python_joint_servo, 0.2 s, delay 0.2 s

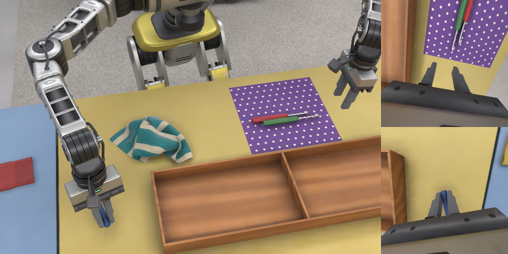R joints 91 50 -90 58 -90 76 1, 597 -409 42, 26 4 -97, 13 -99 0, 14. L joints 114 48 -114 87 -67 83 -65, 489 259 88, -2 -12 -99, -99 16 0, 38. Torso joints 279. Base. Camera 1155 -414 973, -61 23 -76, 35 94 0
right.servo_j([1.596, 0.876, -1.573, 1.020, -1.565, 1.331, 0.010])
right.gripper.move(0.014)
left.servo_j([1.993, 0.843, -1.990, 1.517, -1.174, 1.446, -1.143])
left.gripper.move(0.038)
torso.move(0.279)
base.move(0.000, 0.000, 0.000)

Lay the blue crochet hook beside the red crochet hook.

right.servo_j([1.735, 0.883, -1.641, 1.246, -1.601, 1.416, 0.449])
right.gripper.move(0.000)
left.servo_j([1.902, 0.578, -2.018, 1.219, -1.166, 1.409, -1.189])
